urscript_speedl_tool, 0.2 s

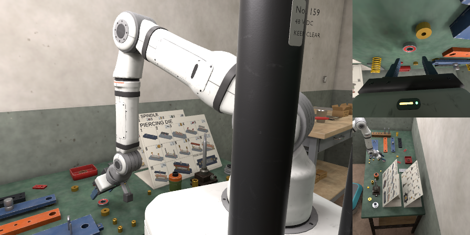R -271 412 727, -55 71 44, -63 0 -78, 58. Base. Camera 462, 0 18 98, 100 0 0

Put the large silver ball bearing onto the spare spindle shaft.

speedl(in_tool([0.074, -0.008, 0.064, 0.00, 0.00, 0.00]), a=5)
rq_move(120)
set_base([0.000, 0.000, 0.00])
